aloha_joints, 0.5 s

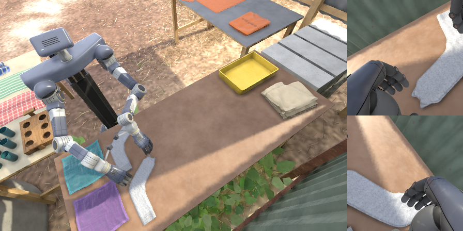R joints 24 70 -49 51 55 -68 -4, 707 -194 913, -1 8 -100, 95 31 1, 49, tips 15 15 124, 21 79 125, 4 78 126, -12 79 122, -27 81 109. L joints -1 67 -51 60 24 -78 48, 660 -19 911, 2 -8 -100, -100 -4 -2, 48, tips 15 -15 124, 21 -78 126, 4 -79 125, -13 -79 122, -27 -81 109. Torso joints 521. Base. Camera 1164 -117 1959, -43 32 -84, 70 70 -9
[-0.016, 1.173, -0.892, 1.040, 0.416, -1.365, 0.838, 0.50, 0.015, -0.015, 0.124, 0.021, -0.078, 0.126, 0.004, -0.079, 0.125, -0.013, -0.079, 0.122, -0.027, -0.081, 0.109, 0.424, 1.226, -0.861, 0.886, 0.954, -1.180, -0.070, 0.51, 0.015, 0.015, 0.124, 0.021, 0.079, 0.125, 0.004, 0.078, 0.126, -0.012, 0.079, 0.122, -0.027, 0.081, 0.109, 0.521, 0.000, 0.000, 0.000]

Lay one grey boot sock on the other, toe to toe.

[-0.070, 1.141, -0.898, 0.895, 0.390, -1.208, 0.821, 0.50, 0.015, -0.015, 0.124, 0.021, -0.078, 0.126, 0.004, -0.079, 0.125, -0.013, -0.080, 0.122, -0.027, -0.081, 0.109, 0.346, 1.206, -0.843, 0.701, 0.957, -1.038, -0.173, 0.51, 0.015, 0.015, 0.124, 0.021, 0.078, 0.125, 0.004, 0.079, 0.126, -0.012, 0.080, 0.121, -0.027, 0.081, 0.109, 0.521, 0.000, 0.000, 0.000]
